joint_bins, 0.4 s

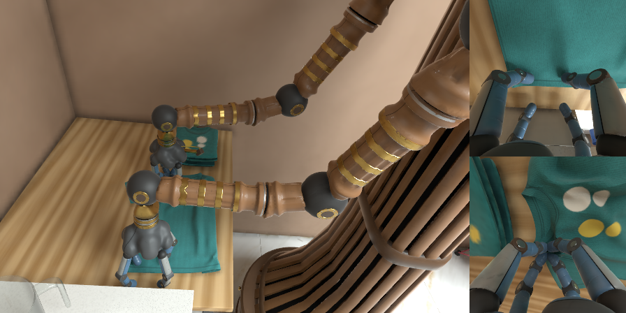R joints 1 19 -25 73 -2 -93 -27, 651 -119 33, 1 -17 -98, 65 75 -12, 4, tips 0 -13 176, 13 -2 175, -2 11 175, -14 2 176. L joints -42 13 49 83 -20 -92 49, 606 263 27, -3 17 -99, -57 -81 -12, 82, tips 0 51 179, 51 0 179, 0 -51 179, -51 0 179. Torso joints 588. Camera 415 692 827, 1 -77 -63, -99 -10 12

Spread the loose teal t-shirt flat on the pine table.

128 128 128 128 128 128 128 0 128 128 128 128 128 128 128 128 128 128 128 128 129 129 128 125 128 130 128 106 128 128 128 128 128 128 128 128 128 128 128 128 128
